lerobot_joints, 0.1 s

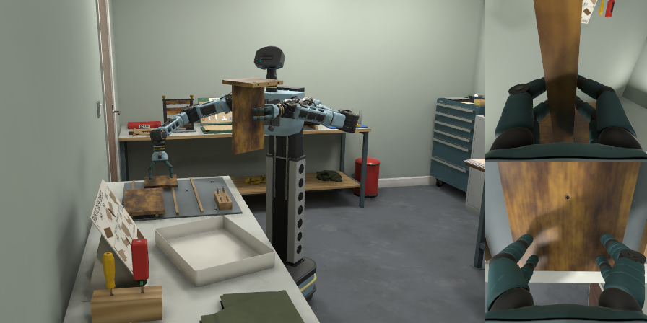R joints 51 65 -64 79 84 -69 52, 507 -405 49, 10 14 -98, 75 -67 -2, 96, tips 19 -56 131, 19 57 131, -19 56 131, -19 -53 131. L joints 52 77 -42 125 18 -37 -23, 597 274 459, 99 -17 0, 17 99 0, 8, tips 19 9 130, 19 -16 130, -19 -16 130, -19 9 130. Torso joints 732. Base. Camera 2234 1467 759, -77 -59 -24, -61 80 0
{"right_j1.pos": 51.2, "right_j2.pos": 64.7, "right_j3.pos": -64.5, "right_j4.pos": 79.0, "right_j5.pos": 83.6, "right_j6.pos": -69.4, "right_j7.pos": 51.9, "right_grip.pos": 86, "right_thumb_x.pos": 18.9, "right_thumb_y.pos": -55.5, "right_thumb_z.pos": 130.9, "right_index_x.pos": 18.6, "right_index_y.pos": 56.9, "right_index_z.pos": 130.6, "right_middle_x.pos": -18.6, "right_middle_y.pos": 55.9, "right_middle_z.pos": 130.5, "right_ring_x.pos": -18.6, "right_ring_y.pos": -53.4, "right_ring_z.pos": 131.2, "left_j1.pos": 52.5, "left_j2.pos": 76.9, "left_j3.pos": -42.0, "left_j4.pos": 125.2, "left_j5.pos": 18.0, "left_j6.pos": -37.1, "left_j7.pos": -22.6, "left_grip.pos": 8, "left_thumb_x.pos": 18.7, "left_thumb_y.pos": 8.6, "left_thumb_z.pos": 129.6, "left_index_x.pos": 18.6, "left_index_y.pos": -16.0, "left_index_z.pos": 130.1, "left_middle_x.pos": -18.6, "left_middle_y.pos": -15.6, "left_middle_z.pos": 130.4, "left_ring_x.pos": -18.6, "left_ring_y.pos": 9.2, "left_ring_z.pos": 130.5, "t1.pos": 731.7, "forward.pos": 0.0, "left.pos": 0.0, "turn_left.pos": 0.0}

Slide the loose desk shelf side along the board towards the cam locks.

{"right_j1.pos": 47.4, "right_j2.pos": 70.5, "right_j3.pos": -65.0, "right_j4.pos": 90.9, "right_j5.pos": 83.5, "right_j6.pos": -67.2, "right_j7.pos": 58.6, "right_grip.pos": 72, "right_thumb_x.pos": 18.8, "right_thumb_y.pos": -55.2, "right_thumb_z.pos": 131.0, "right_index_x.pos": 18.6, "right_index_y.pos": 50.9, "right_index_z.pos": 132.6, "right_middle_x.pos": -18.6, "right_middle_y.pos": 52.9, "right_middle_z.pos": 131.5, "right_ring_x.pos": -18.6, "right_ring_y.pos": -58.1, "right_ring_z.pos": 130.3, "left_j1.pos": 52.5, "left_j2.pos": 76.9, "left_j3.pos": -41.8, "left_j4.pos": 125.3, "left_j5.pos": 17.7, "left_j6.pos": -37.2, "left_j7.pos": -22.5, "left_grip.pos": 0, "left_thumb_x.pos": 18.5, "left_thumb_y.pos": -22.4, "left_thumb_z.pos": 108.5, "left_index_x.pos": 18.6, "left_index_y.pos": 31.3, "left_index_z.pos": 89.0, "left_middle_x.pos": -17.6, "left_middle_y.pos": 30.4, "left_middle_z.pos": 93.4, "left_ring_x.pos": -18.6, "left_ring_y.pos": -34.8, "left_ring_z.pos": 88.5, "t1.pos": 731.8, "forward.pos": 0.1, "left.pos": 0.0, "turn_left.pos": 0.0}
